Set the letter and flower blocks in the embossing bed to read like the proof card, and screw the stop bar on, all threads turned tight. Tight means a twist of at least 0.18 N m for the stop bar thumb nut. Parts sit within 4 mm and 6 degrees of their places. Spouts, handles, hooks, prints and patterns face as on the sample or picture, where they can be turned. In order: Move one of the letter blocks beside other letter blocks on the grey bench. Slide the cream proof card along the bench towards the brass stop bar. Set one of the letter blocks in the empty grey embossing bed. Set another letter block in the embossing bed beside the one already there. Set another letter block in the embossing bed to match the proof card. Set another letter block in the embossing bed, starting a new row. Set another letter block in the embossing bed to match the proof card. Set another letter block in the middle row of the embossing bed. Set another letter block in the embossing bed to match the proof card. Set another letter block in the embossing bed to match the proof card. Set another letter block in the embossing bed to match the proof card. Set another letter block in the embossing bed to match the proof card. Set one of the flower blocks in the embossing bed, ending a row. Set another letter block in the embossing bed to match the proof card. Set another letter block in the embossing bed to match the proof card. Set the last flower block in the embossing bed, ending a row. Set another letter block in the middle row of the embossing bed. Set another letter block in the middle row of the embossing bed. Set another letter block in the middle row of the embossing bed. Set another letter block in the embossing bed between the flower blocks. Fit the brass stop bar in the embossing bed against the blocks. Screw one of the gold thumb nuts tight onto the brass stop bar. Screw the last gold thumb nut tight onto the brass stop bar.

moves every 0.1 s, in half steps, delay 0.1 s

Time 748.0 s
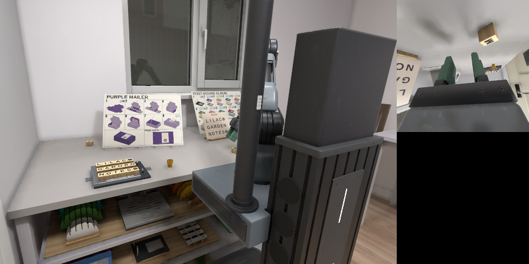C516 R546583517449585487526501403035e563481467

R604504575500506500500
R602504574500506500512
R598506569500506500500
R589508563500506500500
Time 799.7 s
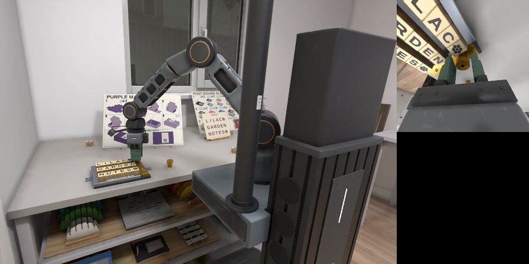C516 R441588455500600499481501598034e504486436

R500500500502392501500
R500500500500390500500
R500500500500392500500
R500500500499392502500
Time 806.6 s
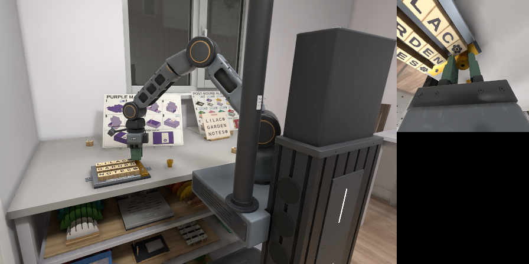C516 R441588455500600501491499600024e504485435

hold
hold
hold
R500494500
R500486500
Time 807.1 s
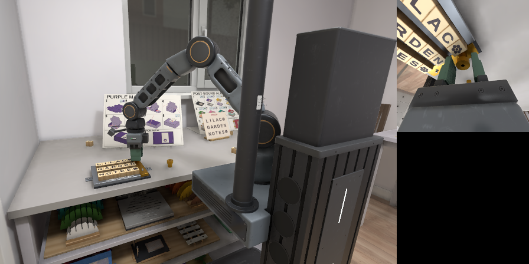C516 R441588455500600501492499600034e504485435

R502478501500498500500
R509476500500494500500
R526480501500484500500
R547488503500472500500
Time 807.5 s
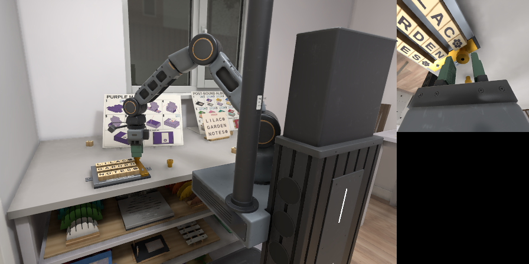C516 R442583455500600501489499599034e506484435

R571494505500456500500
R590496506500442500510
R600498508500436500500
R597502507498438499500
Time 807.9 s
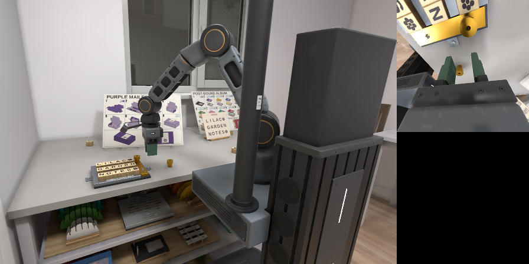C516 R458582456500600501456499590035e516477434

R580508505498448499500
R558512504500462500500
R535516501500476500500
R517516502
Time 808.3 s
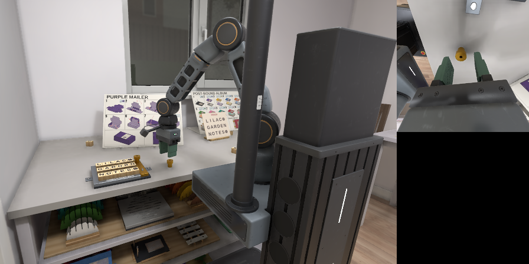C516 R473584457500600500428500570044e525472433

R506514501501496498500
R502510501
R500504500500500500500
hold
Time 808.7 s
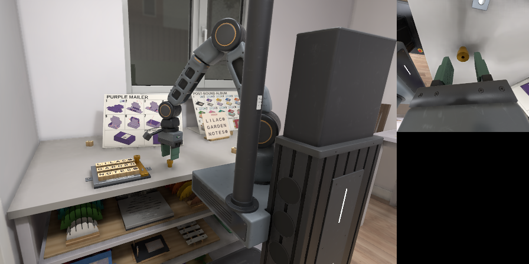C516 R475587457500600500426500567044e525473434

hold
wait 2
R498506499
R496512498
R498518499
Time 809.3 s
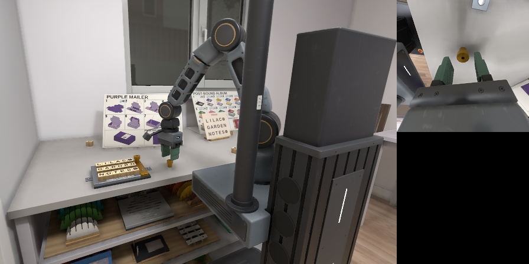C516 R475587457500600500426500568044e524473434

R500520500
R500518500
R500516500500500500473
R500510500
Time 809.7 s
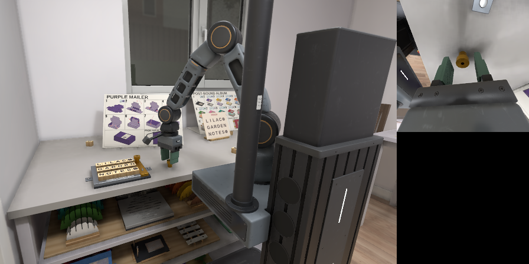C516 R474591457500600500426500568044e522474435

R500506500
hold
hold
hold
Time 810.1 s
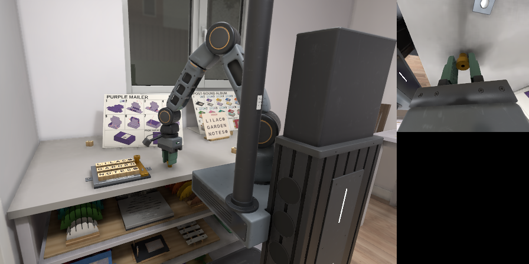C516 R474592457500600500426500568025e520475436

hold
R500500500500500500492
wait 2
R500484500
R500464500
R500440500500498500500
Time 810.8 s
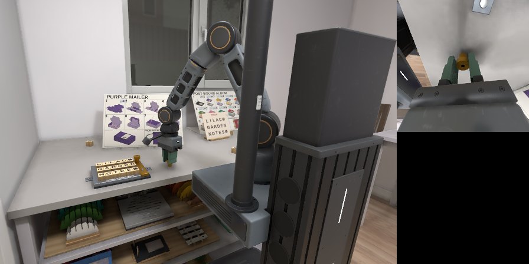C516 R474590457500600500426500568024e521475436

R499432497500494500500
R495446493500486500500
R487468489500474500500
R479486483500458500500
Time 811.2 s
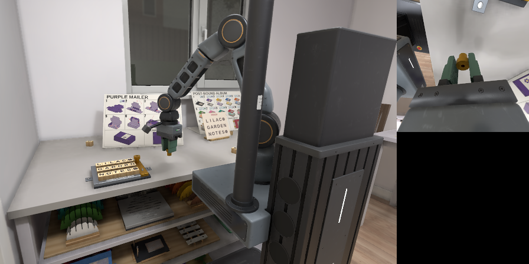C516 R474579456500600500422500562024e529470432

R475494479500444500500
R471496473500434500500
R467496471499428502500
R466496470499424502500
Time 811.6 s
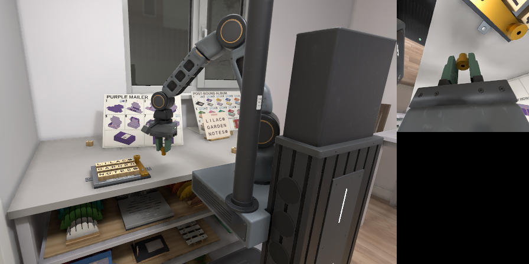C516 R468577452500600500403500525024e528471430

R466496470500424500500
R466496470500426500500
R466496470499424502500
R467496471499424502500
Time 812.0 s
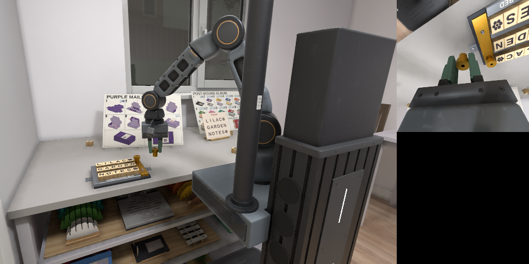C516 R461576445500600500404500470024e524472429

R467494471499424502500
R469498472500430500500
R472502475500438500500
R477506482500452500500
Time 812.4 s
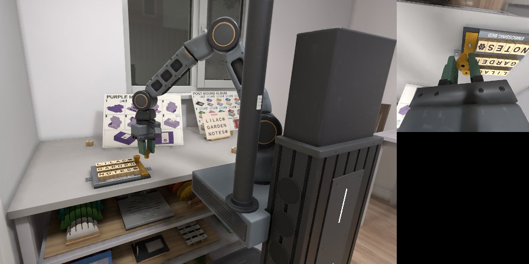C516 R454576439500600500433500426024e520474427

R485512486500464500500
R493516492500480500500
R497516496499492502500
R500512500499498502500
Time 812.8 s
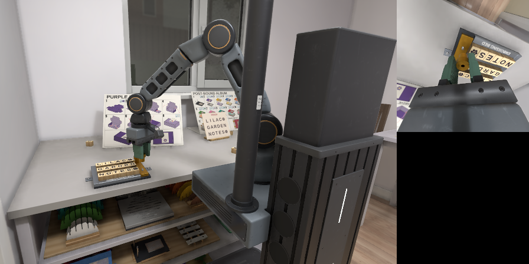C516 R451579437500600500451500413024e516476426

R500508500
hold
hold
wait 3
R501508503
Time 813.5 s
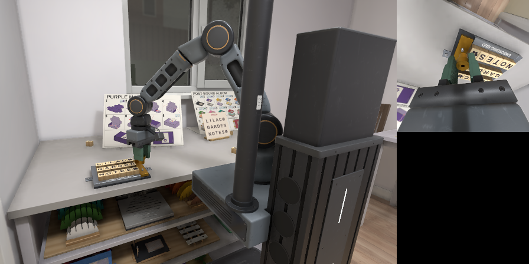C516 R451580437500600500451500413024e515476426

R501516503501500498500
R501520503
R500520500
R502518501
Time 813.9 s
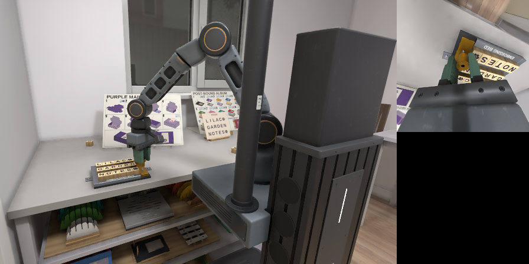C516 R451583437500600500451500413024e513477427

R500516500
R500512500
R500508500
hold
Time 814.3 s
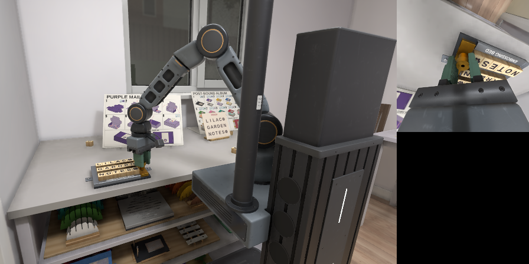C516 R451587437500600500451500413024e512479427

R502502501
hold
hold
R500500500
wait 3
R501502503500542500506
R501502503500584500500
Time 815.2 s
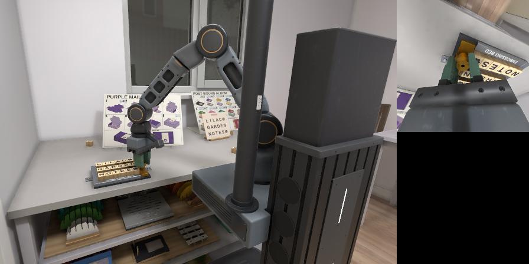C516 R451587437500600500449500414024e511479427

R501504503500604500500
R501504503501608498500
R501502503501608498500
R501502503501606498500
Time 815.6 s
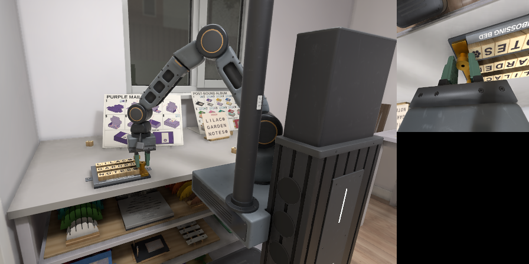C516 R451587437500600500404500471024e511479427

R501502503501608498500
R503502504501608498500
R503502504501608498500
R504502502501606498500
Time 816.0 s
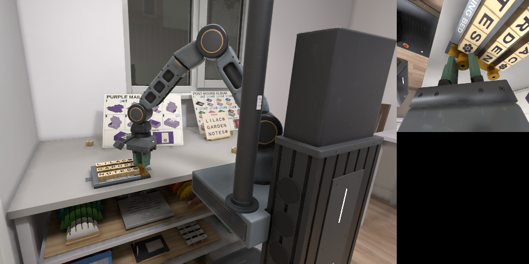C516 R451587437500600500411500545024e511479427

R504502502501608498500
R504502502501606498500
R504502502501606498500
R504502502499602497500
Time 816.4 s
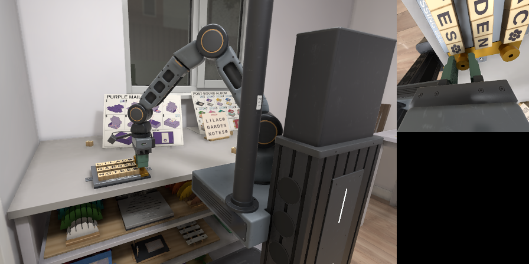C516 R451587437499600500459500591024e511479427

R504502502499578497500
R504502502499552497500
R504502502501540498500
R504502502501538498500
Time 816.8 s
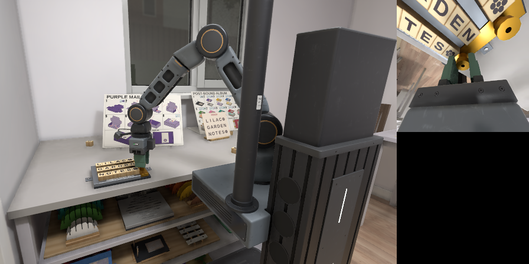C516 R451587437500600500517500598025e511479427

R504502502499536497500
R504502502501540498500
R504502502501564498500
R504502502501590498500
